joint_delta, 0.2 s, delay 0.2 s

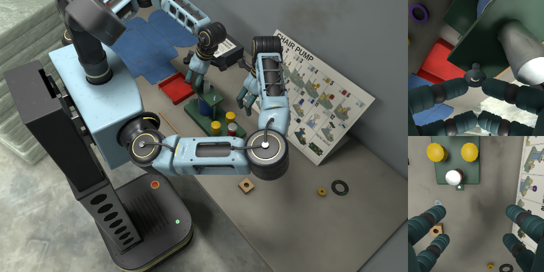R joints 110 47 -96 105 105 -95 53, 453 -179 221, 0 0 -100, 100 9 0, 63, tips 19 -40 131, 19 40 131, -19 40 131, -19 -40 131. L joints 104 21 -100 102 -68 98 -56, 369 66 160, -22 22 -95, -71 -70 0, 11, tips 19 13 109, 19 -15 109, -19 -6 107, -19 10 107. Torso joints 672. Base. Camera -36 -631 999, 30 46 -83, 84 -54 0

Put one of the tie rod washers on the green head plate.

R500500500500500500500501t500499500i500501500m500501500r500500500 L483497487502482483501489t500498498i500504498m500500500r500500500 B500500500
